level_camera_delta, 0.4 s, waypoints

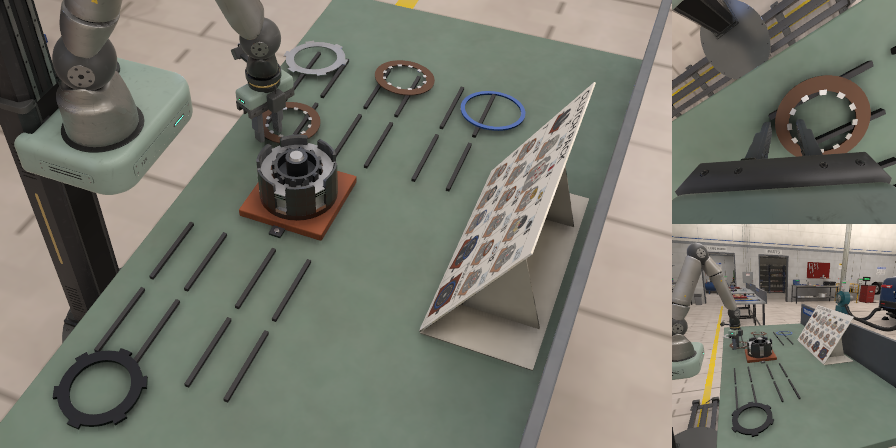R -155 1159 1366, 0 100 0, 74 0 67, 36. Base. Camera 1178, -1 73 69, 100 1 0

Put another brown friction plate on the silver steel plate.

R500500500500501500479
